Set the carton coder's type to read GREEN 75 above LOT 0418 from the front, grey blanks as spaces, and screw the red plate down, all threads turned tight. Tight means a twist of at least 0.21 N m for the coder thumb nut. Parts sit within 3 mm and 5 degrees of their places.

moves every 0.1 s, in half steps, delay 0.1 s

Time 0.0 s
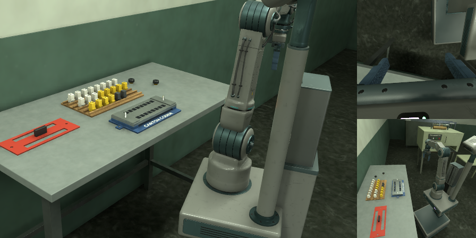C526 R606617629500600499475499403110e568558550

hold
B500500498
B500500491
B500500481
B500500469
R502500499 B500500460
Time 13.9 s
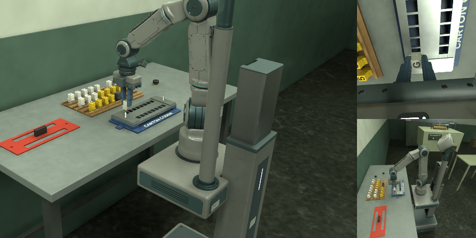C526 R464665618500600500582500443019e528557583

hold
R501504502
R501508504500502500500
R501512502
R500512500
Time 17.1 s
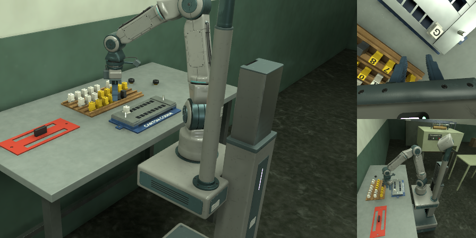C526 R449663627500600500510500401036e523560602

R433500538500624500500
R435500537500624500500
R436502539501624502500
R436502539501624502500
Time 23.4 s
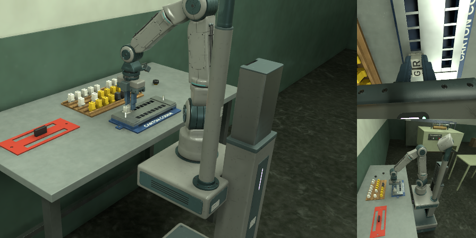C526 R467671622500600500582500443019e527558589

hold
hold
R500500500500500500517
hold
hold
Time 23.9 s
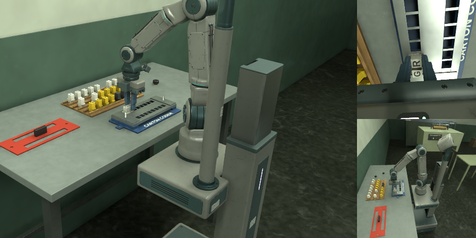C526 R467672622500600500582500443034e527558590

hold
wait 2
R500478500
R495458505
R472454528
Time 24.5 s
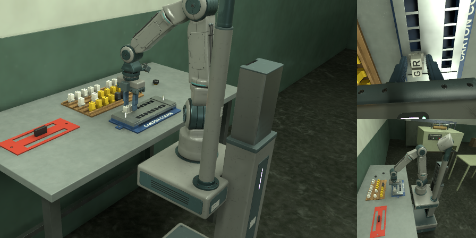C526 R467670622500600500582500443036e527557588

R447468551
R429484570e483520618
R425494571
R423500571
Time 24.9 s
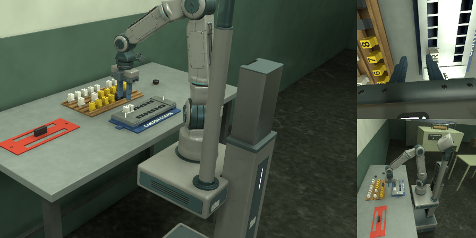C526 R458663631500600500582500443036e526559598

R423502571
R423502571
R425500571
R425500571
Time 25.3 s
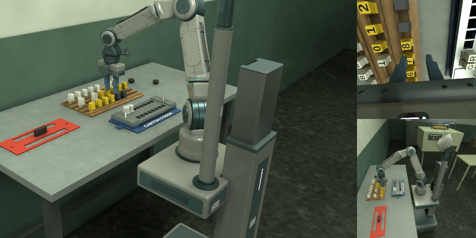C526 R442663646500600500582500443036e518567619

R425500571
R427502570
R430504566
R442510554
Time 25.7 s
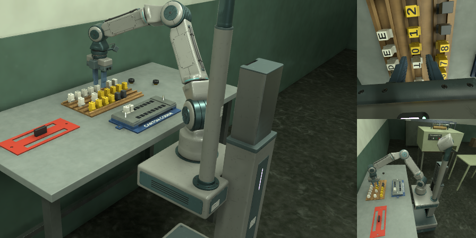C526 R427663660500600500582500443036e506578632

R457516540
R474518525
R487516514
R495510505
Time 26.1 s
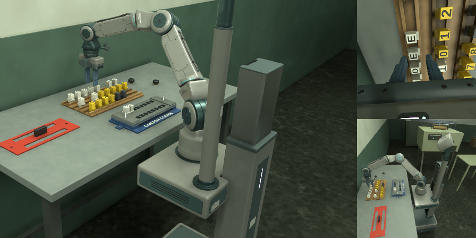C526 R417666669500600500582500443036e498587638

hold
hold
hold
R501518498
R499534498e499514513
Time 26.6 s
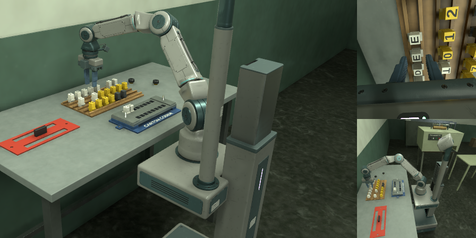C526 R417667669500600500582500443036e497588638

R499538498
R500526500
hold
R500502500
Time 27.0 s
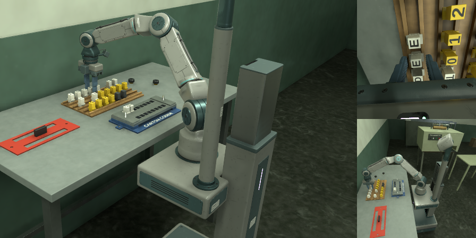C526 R417673669500600500582500443036e497590640

hold
R500500500500500500476
hold
hold
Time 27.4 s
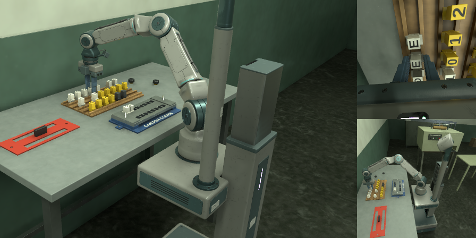C526 R417674669500600500582500443019e497590640

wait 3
R500478500500500500490
R502452499
R512428491
R526422479
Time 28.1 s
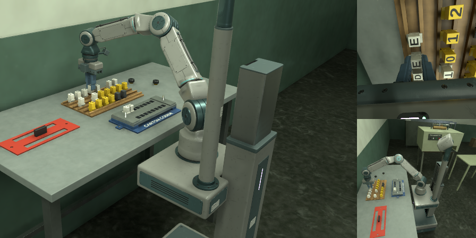C526 R417669669500600500582500443019e497589639

R550440460
R572466444
R582488435
R584496435
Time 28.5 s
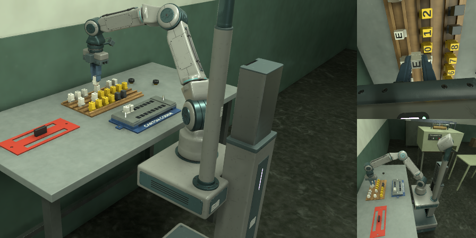C526 R426658662499600501582501443019e506578632

R584500433
R584500433
R584498433
R582498435
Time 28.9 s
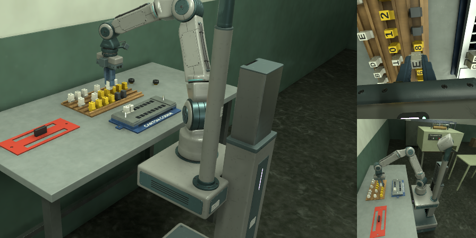C526 R443657648499600501582501443019e519566617

R582498435
R582502435
R579508438
R568518445
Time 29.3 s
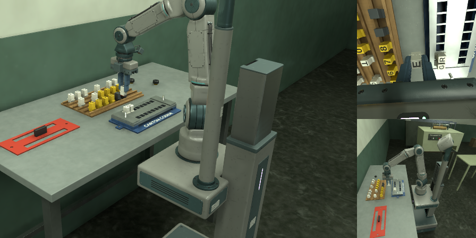C526 R460657635500600501582501443019e527558595

R544532464
R523544484
R505538497
R500526500
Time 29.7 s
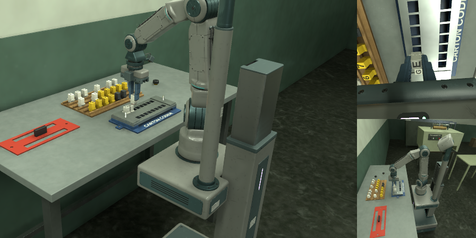C526 R470663627500600500582500443019e528557582

hold
hold
hold
hold
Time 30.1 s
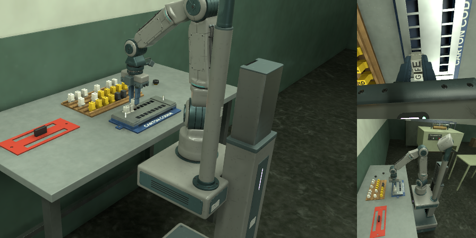C526 R470667627500600500582500443019e528557585

R500502500
R502506499
R502510499
R501512502
R501514502
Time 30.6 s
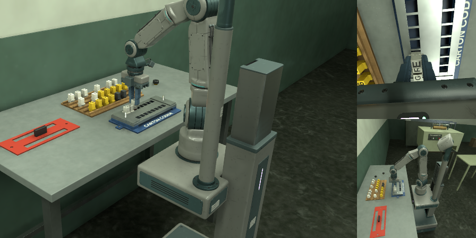C526 R470668627500600500582500443019e528557586

R500514500
R500512500
R500512500
R500510500
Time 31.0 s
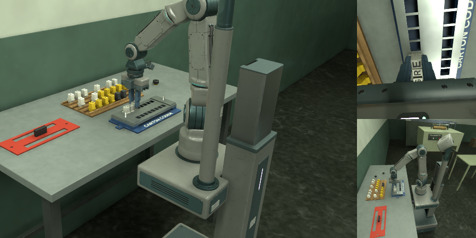C526 R470671627500600500582500443019e528558589

hold
hold
R500500500500500500517
hold
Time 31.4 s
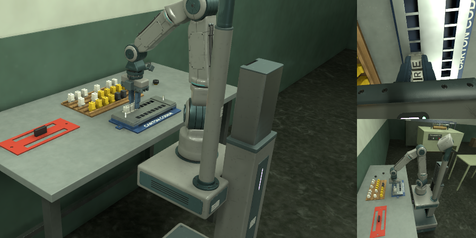C526 R470672627500600500582500443019e528558590

hold
hold
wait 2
R500478500
R495458505
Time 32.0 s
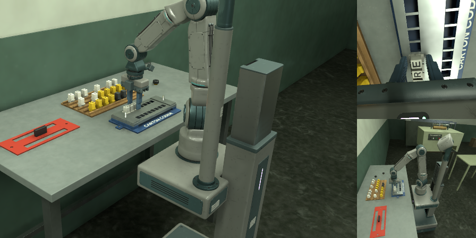C526 R470672627500600500582500443036e528558590

R474454527
R450466554e499508577
R432484573
R429494576
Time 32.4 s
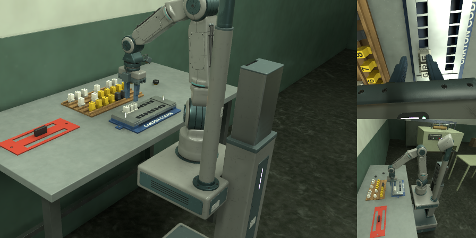C526 R465664632500600500582500443036e528558593

R426500573
R426500575
R427502577
R429502576
